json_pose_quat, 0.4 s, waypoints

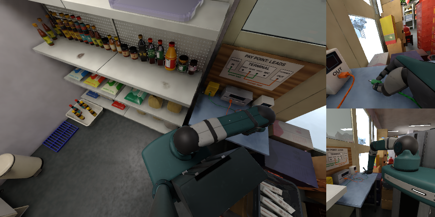R -33 -715 23, 44 -71 -55, -85 -52 0, 0, tips 15 36 124, 16 59 125, 7 44 66. Base. Camera 0 141 867, 46 -23 -86, -45 -89 0
{"arm": {"position": [-0.033, -0.715, 0.023], "rotation": [0.232, 0.767, -0.430, 0.416], "gripper": 0.000, "thumb": [0.015, 0.036, 0.124], "index": [0.016, 0.059, 0.125], "middle": [0.007, 0.044, 0.066]}, "base": [0.000, 0.000, 0.000]}

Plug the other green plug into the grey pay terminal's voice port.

{"arm": {"position": [0.006, -0.702, 0.082], "rotation": [0.234, 0.766, -0.432, 0.414], "thumb": [0.017, 0.048, 0.120], "index": [0.018, 0.046, 0.120], "middle": [0.007, 0.045, 0.064]}, "base": [0.000, 0.000, 0.001]}
